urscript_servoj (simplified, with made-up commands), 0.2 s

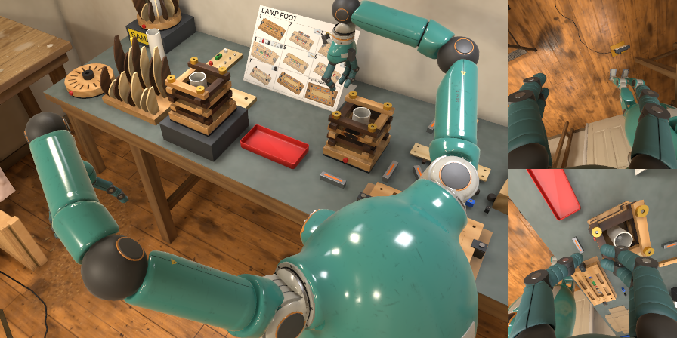R joints 120 74 -90 82 114 -100 120, 500 -314 302, -1 0 -100, 4 -100 0, 25, tips 0 -22 144, 12 19 145, -12 19 145. L joints -6 137 20 77 135 -95 94, 401 457 359, 0 -1 -100, 0 -100 1, 126, tips 0 75 145, 12 -74 147, -12 -74 147. Torso joints 471. Base. Camera -316 449 1112, 60 -34 -73, -53 -84 -5
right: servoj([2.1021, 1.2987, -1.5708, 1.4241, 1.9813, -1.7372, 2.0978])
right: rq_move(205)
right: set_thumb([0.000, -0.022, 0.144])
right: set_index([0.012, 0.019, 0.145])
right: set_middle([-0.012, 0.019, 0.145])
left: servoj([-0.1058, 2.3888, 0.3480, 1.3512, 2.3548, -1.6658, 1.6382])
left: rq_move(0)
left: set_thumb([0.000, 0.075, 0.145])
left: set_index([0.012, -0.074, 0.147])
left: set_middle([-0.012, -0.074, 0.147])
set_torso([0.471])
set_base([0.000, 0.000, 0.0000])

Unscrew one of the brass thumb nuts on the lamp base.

right: servoj([2.0421, 1.3184, -1.6229, 1.4605, 1.9605, -1.6408, 2.5350])
right: rq_move(183)
right: set_thumb([0.000, -0.027, 0.145])
right: set_index([0.012, 0.026, 0.147])
right: set_middle([-0.012, 0.026, 0.147])
left: servoj([-0.1150, 2.3914, 0.3490, 1.3498, 2.3570, -1.6624, 1.6361])
set_base([0.000, 0.000, -0.0002])
